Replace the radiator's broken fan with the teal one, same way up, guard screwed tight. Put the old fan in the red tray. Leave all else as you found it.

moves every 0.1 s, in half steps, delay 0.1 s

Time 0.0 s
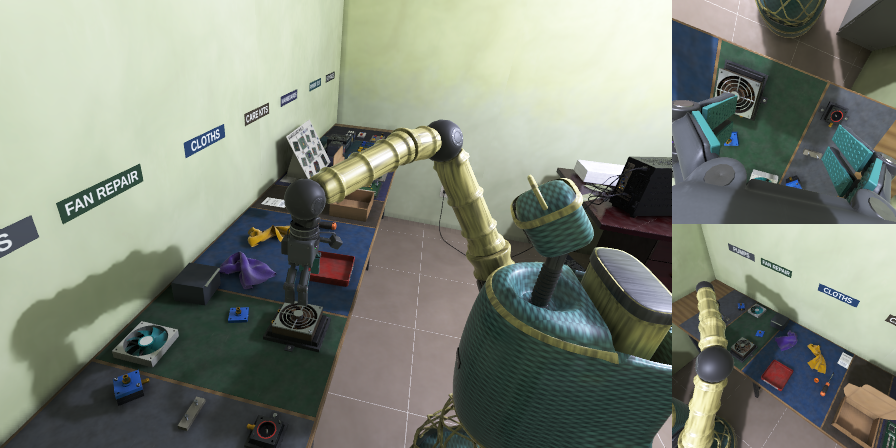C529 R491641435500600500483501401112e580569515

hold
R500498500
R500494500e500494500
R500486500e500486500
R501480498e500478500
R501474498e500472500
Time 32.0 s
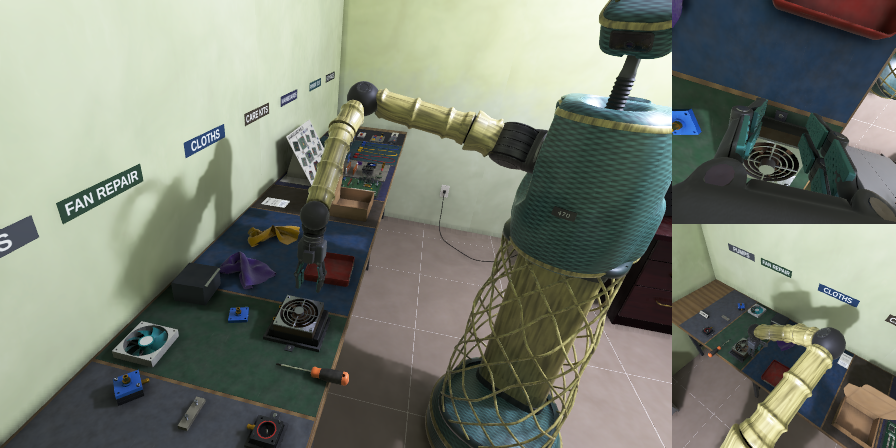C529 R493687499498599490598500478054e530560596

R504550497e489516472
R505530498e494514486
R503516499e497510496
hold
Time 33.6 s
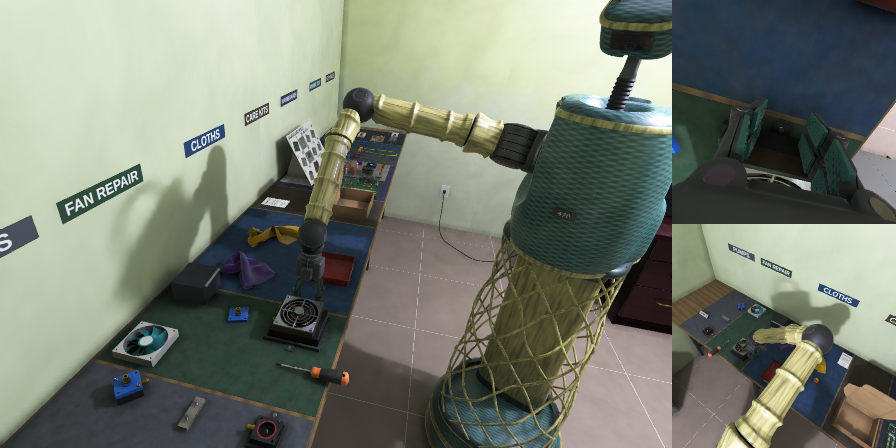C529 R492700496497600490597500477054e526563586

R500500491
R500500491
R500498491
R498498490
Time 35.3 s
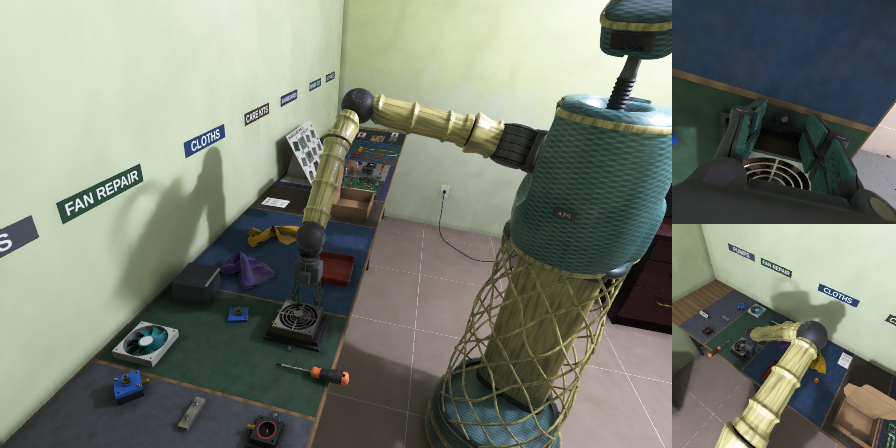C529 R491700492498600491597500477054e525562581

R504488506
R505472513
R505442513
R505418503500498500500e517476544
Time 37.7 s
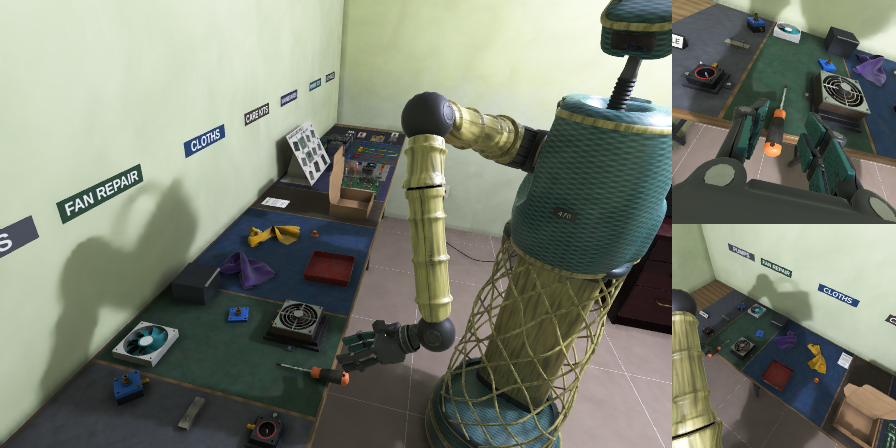C529 R523684424417552521525501597050e556545470

R515556496515500561500e582634395
R514556498514500558500e576642417
R511562501509500540500e551628449
R504564502504500520500
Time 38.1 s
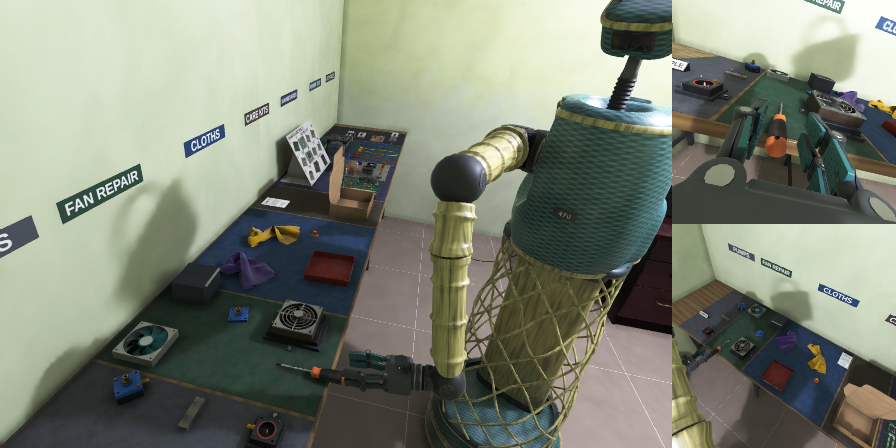C529 R526696423404511524525500597050e573571447

R497552505501500507500
R497536505
R498516504
R500504500500500500500
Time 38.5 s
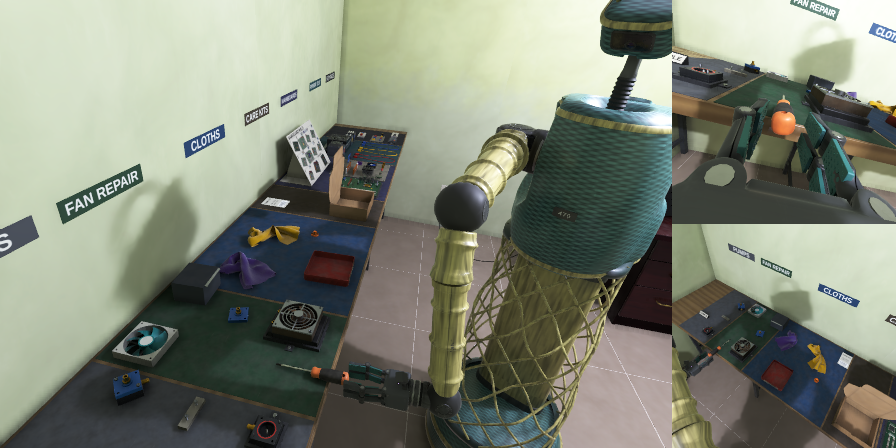C529 R526706423403506524525500597050e578587444

hold
R499500502
hold
hold
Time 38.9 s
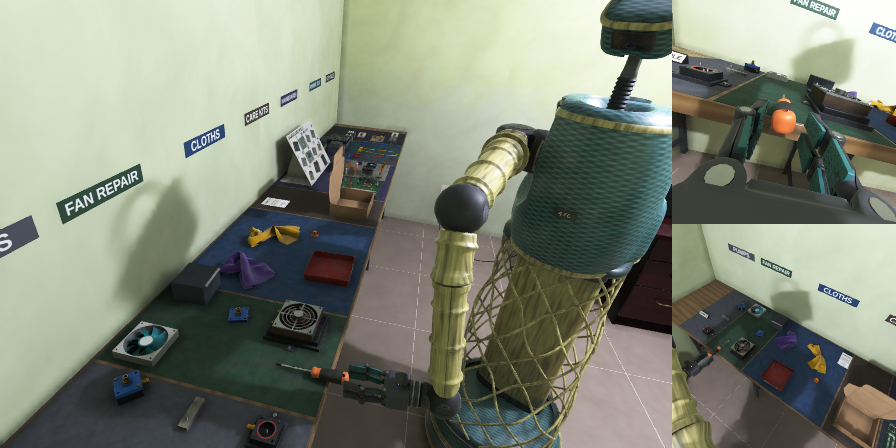C529 R526706423403506524525500597050e578587444

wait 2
Re494504504
hold
R499500502
hold
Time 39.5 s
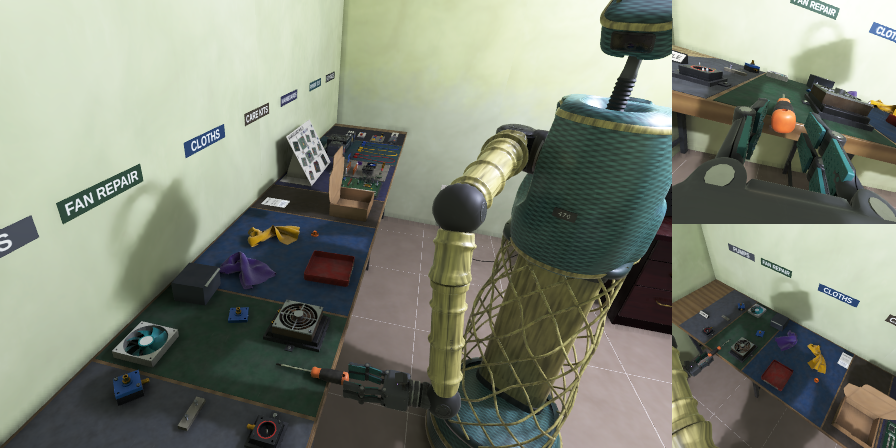C529 R526706423403506525525500597050e577588445

R497498501
R493500501
R482500505
R472502507
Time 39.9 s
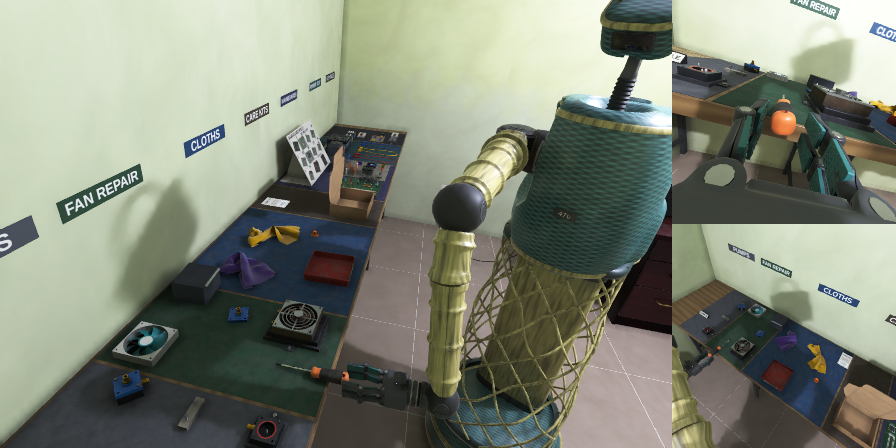C529 R525706423403506525525500597050e577588445

R467500508500502500500
R470502508
R474500508e487506509
R482500505e490506506
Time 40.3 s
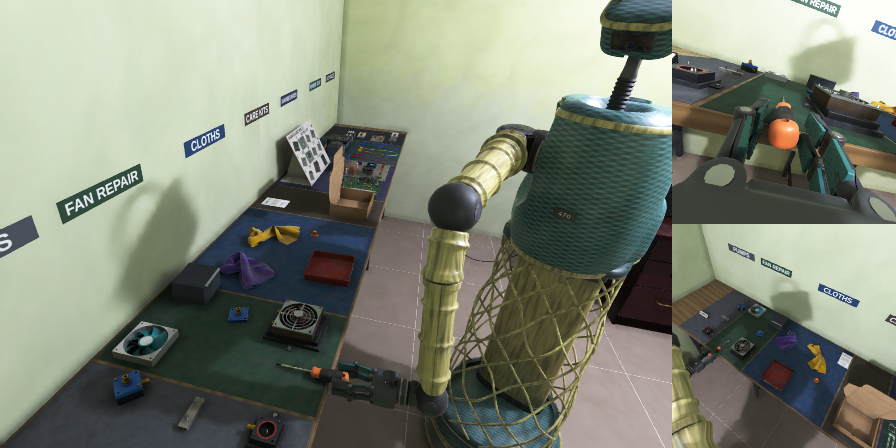C529 R518707425403506526526500597050e575588446

R490500502e493500505
hold
hold
hold
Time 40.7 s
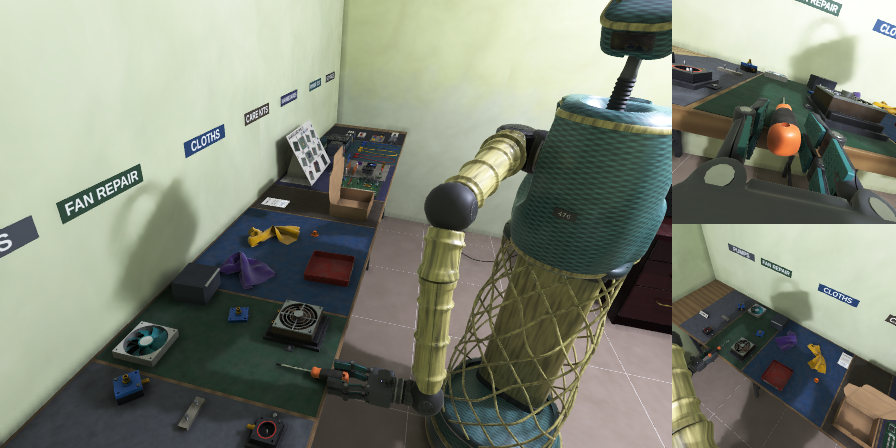C529 R516707425403506525525500597050e573588448

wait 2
R500500500500500500460
R500500500500500500460
R502498501500500500460
R502498501500500500466
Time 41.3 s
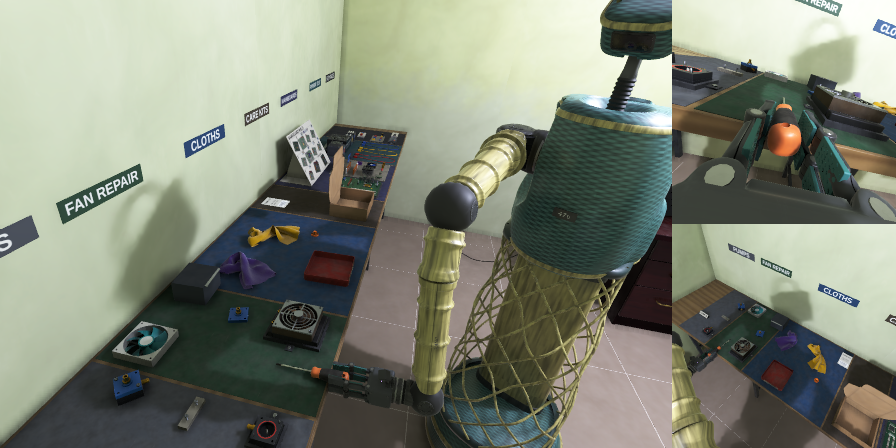C529 R516707425403506525525500597031e573588448

hold
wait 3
R503484499
R504468500497500501500
R504448500485502499500e488442507
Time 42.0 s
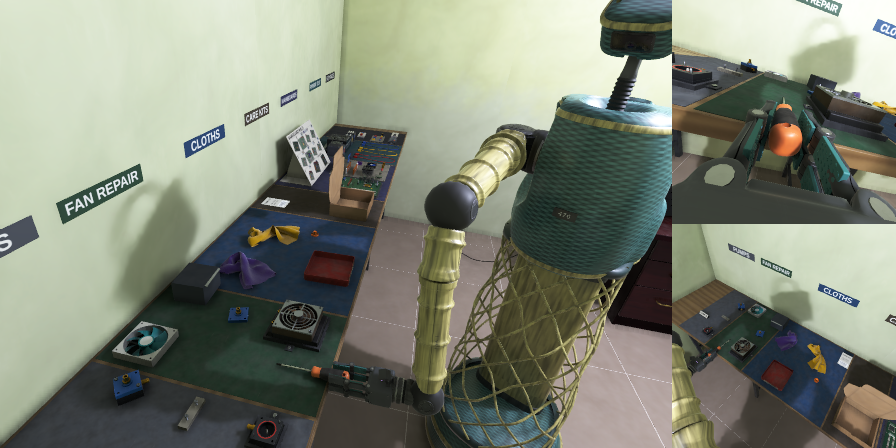C529 R516706425403506525525500597031e573587447

R505436504470504497500e474422521
R499428506454506493500e463402535
R497432512442508492500e453400551
R492428512437512492500e447400563
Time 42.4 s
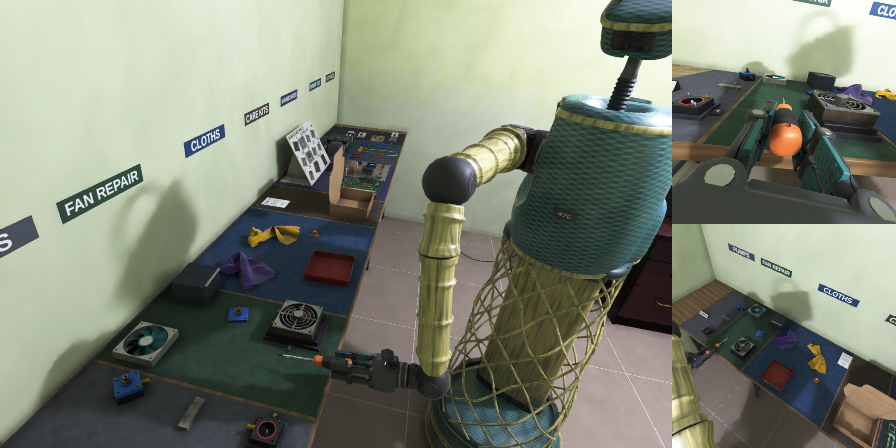C529 R517693426404514525528519594031e568571451

R491430514438516490500e448408570
R488430512438518490500e448412579
R488432512438520490500e446422589
R487432514441522489500e448428595
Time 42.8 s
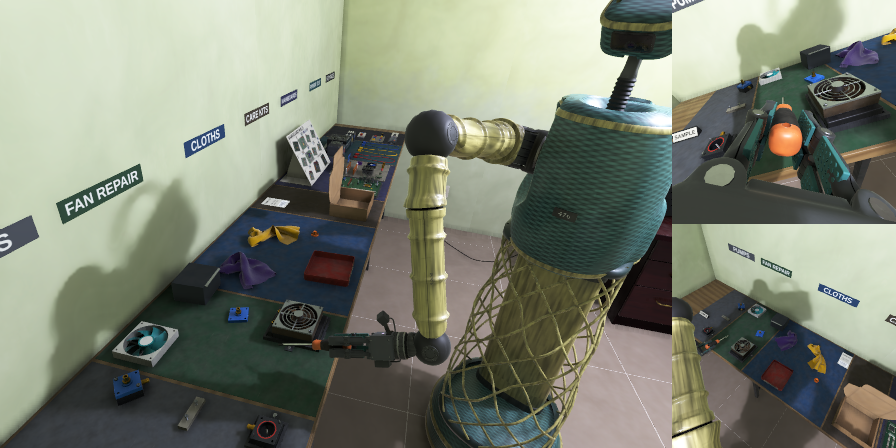C529 R515679428409533524539556573031e557551466

R483436516443526490500e451438596
R483444521443528490500e452454599
R484456523444530493500e456466596
R484464528445532494500e459478594
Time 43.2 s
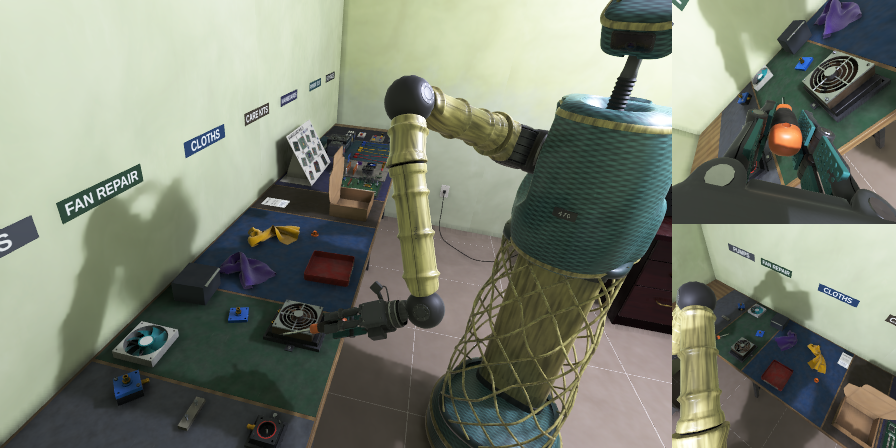C529 R512665432416550522555576535031e546537487

R483472532447536494500e460488592
R483476534449538495500e462494593
R484476532449538495500e466496593
R483478534452540494500e468502593
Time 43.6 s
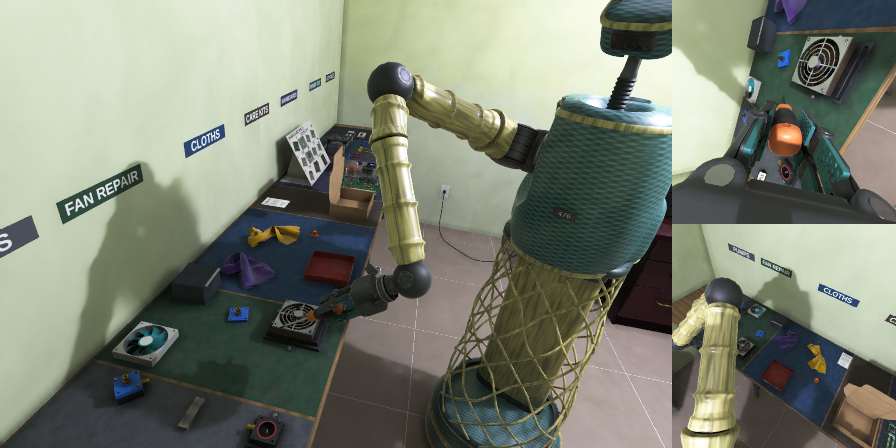C529 R508659438425563520561578487031e538534507

R483478534452540493500
R479478534454542493500
R479480534455544492500
R481480535457548493500e481518591
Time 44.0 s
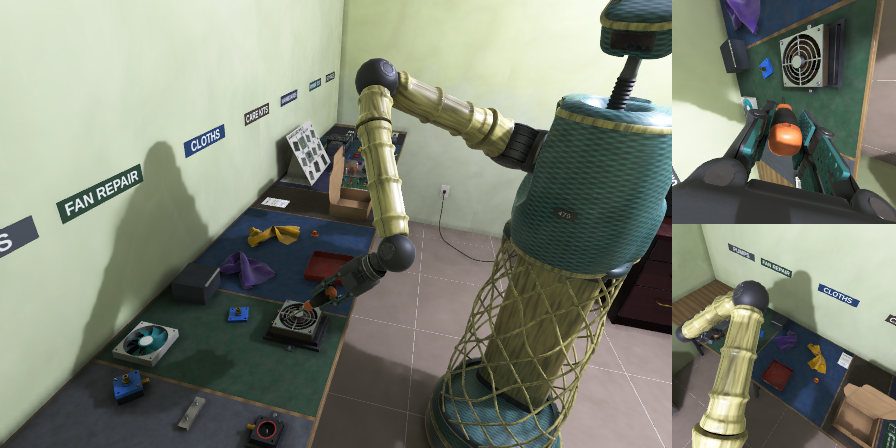C529 R504654445434573517554562443031e531534527

R481480535459548493500
R478482536460548492500
R476482535462550491500
R478484536465552490500e491524578
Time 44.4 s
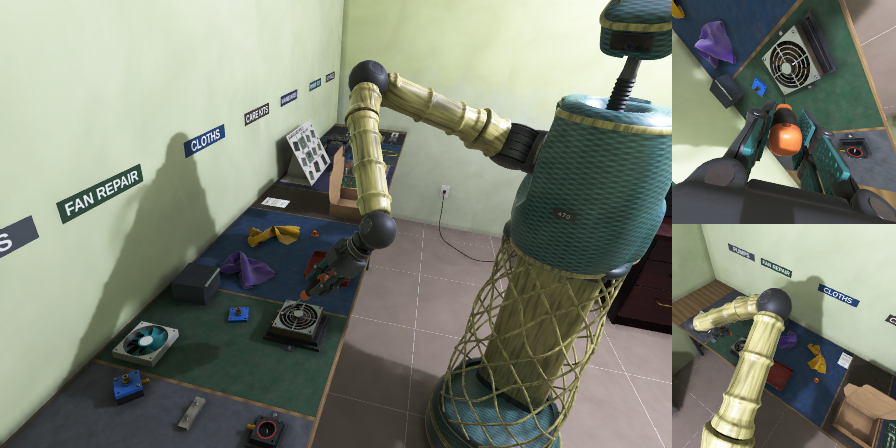C529 R500650453445582514531536412031e528538547

R479484534467552491500
R475486537467554491500
R475486537468554489500
R475486537470554488500e500526564
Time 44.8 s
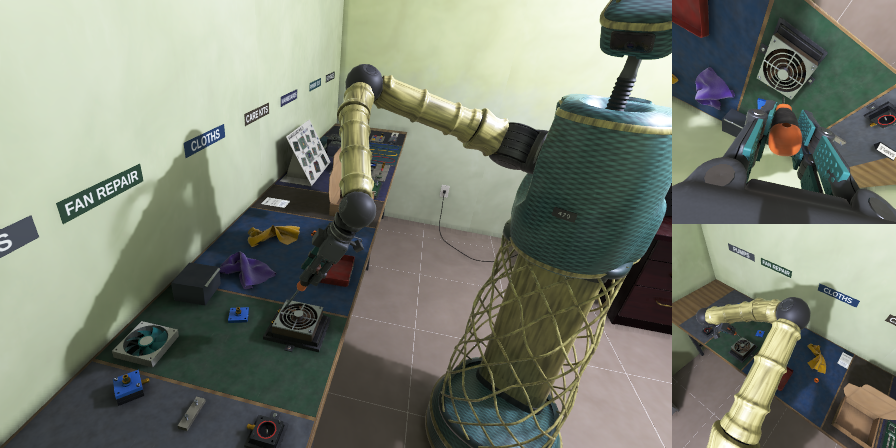C529 R495647461457589511495510401031e527542562

R476486535475556488500e501526558
R475488537475558488500
R475492537477558487500
R475490537480558486500
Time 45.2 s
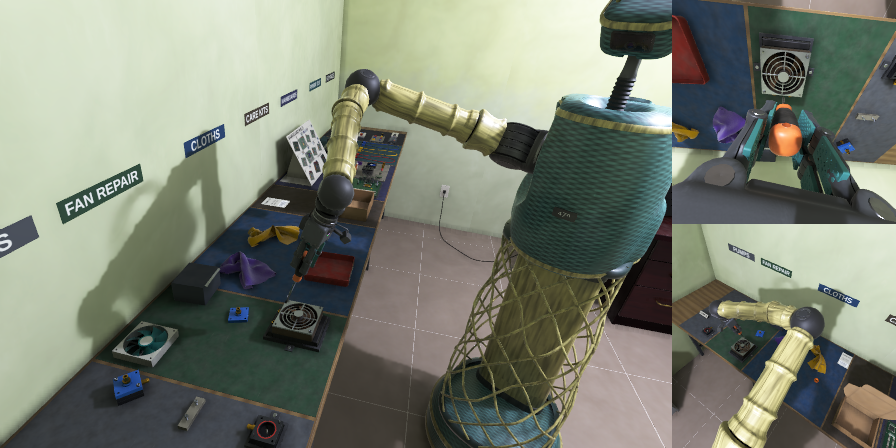C529 R489645469470595508454493411031e527548575

R475490537480558486500e504522542
R474492536482560487500e505522540
R475496539485560484500e505520536
R475496539488560483500e505518531
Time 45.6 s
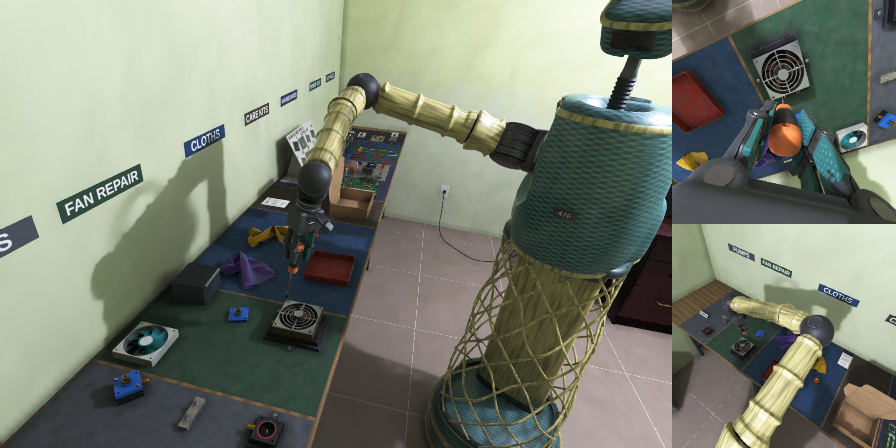C529 R483643477483598504420489441031e528552585

R474498536490558484500e505516527
R478508532493552488500
R484518523496540489500
R491528514498522495500
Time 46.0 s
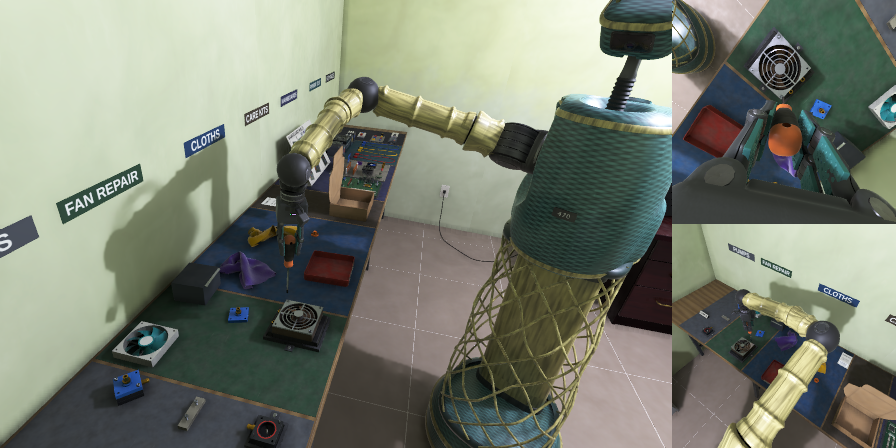C529 R477644485496600501402496481031e529555590

R498532504499508497500
R503520499
hold
hold
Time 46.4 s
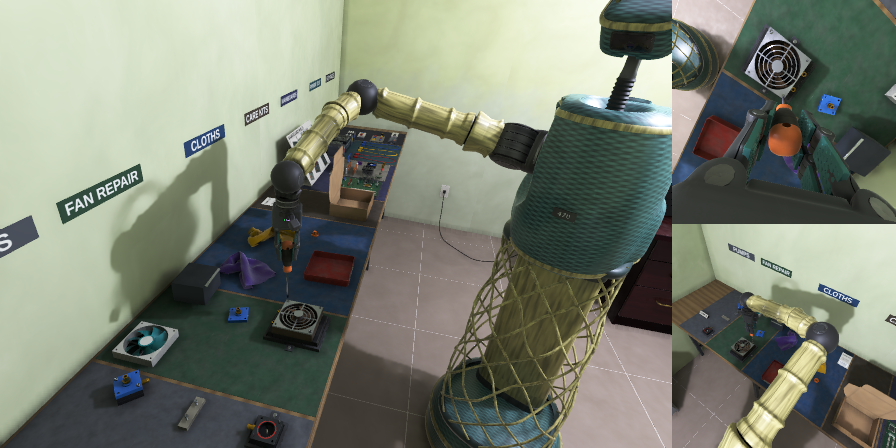C529 R476650486500600500400500491031e528557590

hold
hold
hold
R504496497
hold
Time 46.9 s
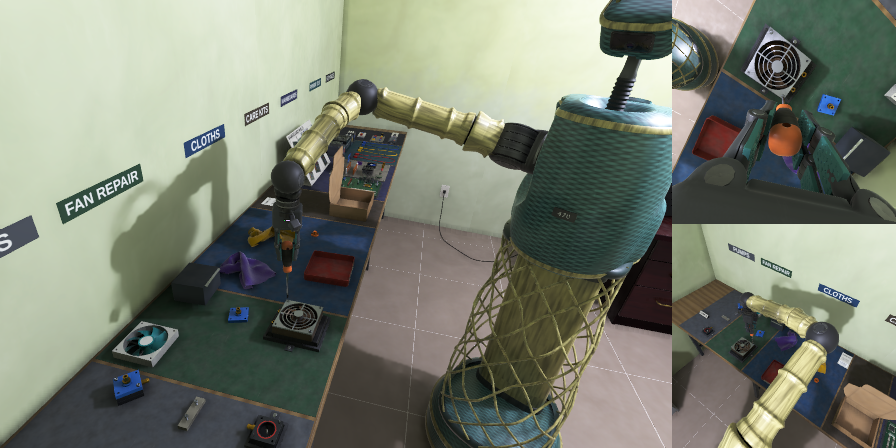C529 R476650486499600500400499491031e528557590

hold
hold
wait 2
R503498499500498500500
hold
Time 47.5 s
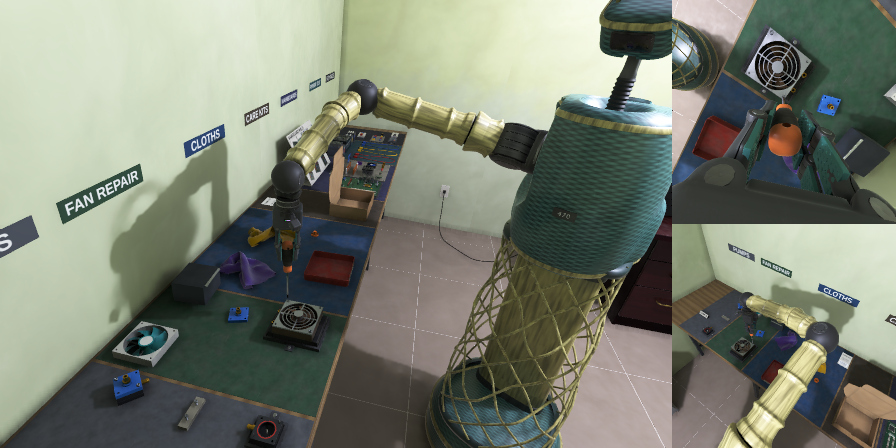C529 R476649486499600500400499491031e528557590

R502500501500496500500
R500500500500494500500
hold
R503498499500496500500
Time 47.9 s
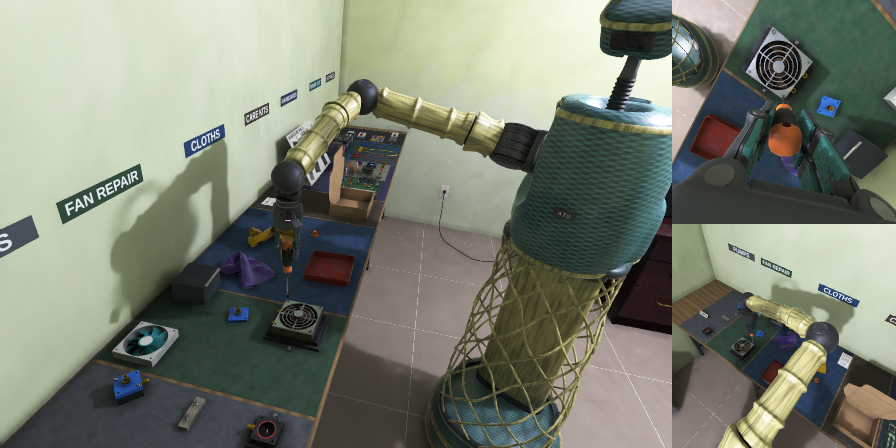C529 R476650486499600500401500488031e528557590

R502500501500494500500
R502500501500494500500
R502500501500494500500
hold
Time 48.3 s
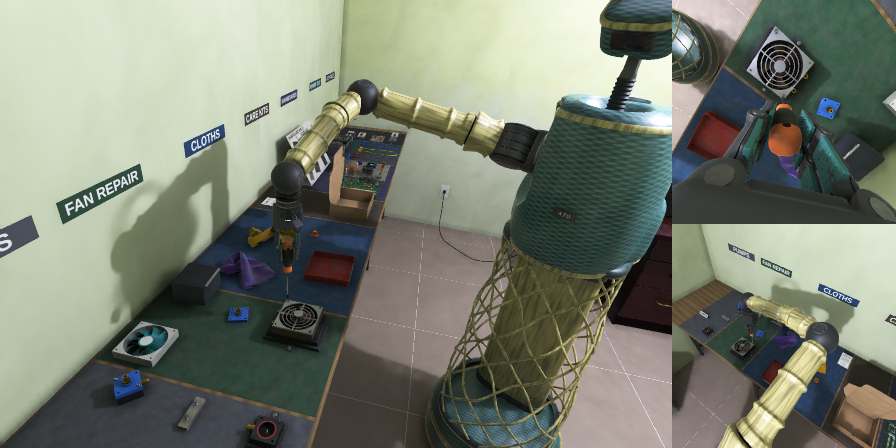C529 R476650486500600500401500484031e528557590

R503500499500496500500
R503500499
R501502498
R501504498
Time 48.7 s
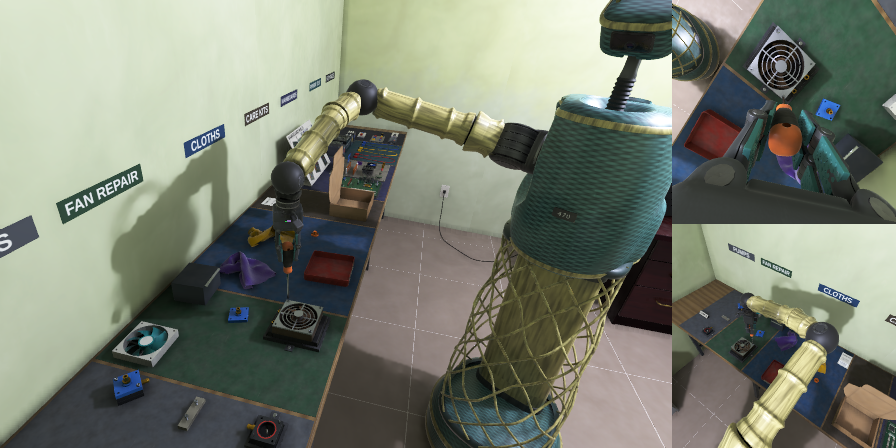C529 R476650486500600500402500481031e528557590

R502506501
R502506501
R503504499
R503504499e499508502
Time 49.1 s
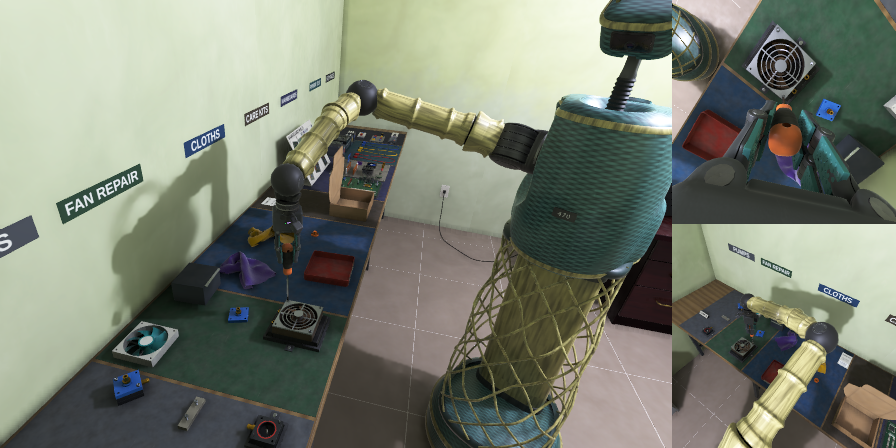C529 R476652487500600500402500481031e528557590

R503506499
R503506499
R502498501
R500498500
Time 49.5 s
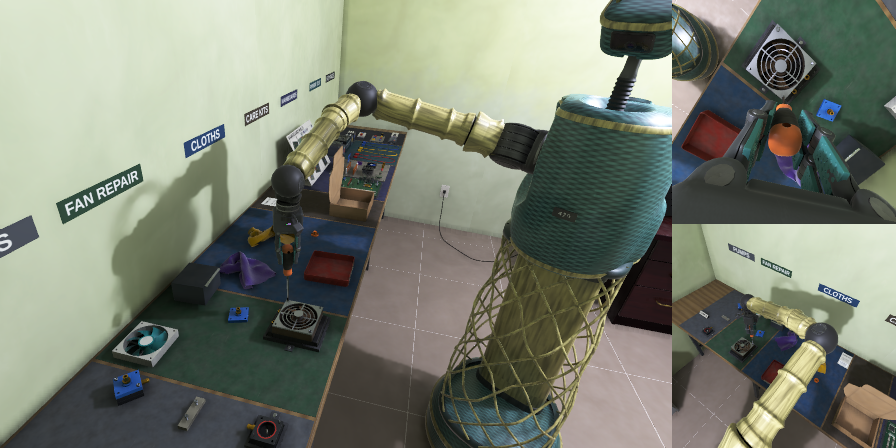C529 R476652486499600500402499481031e528558589

hold
hold
hold
R503498499
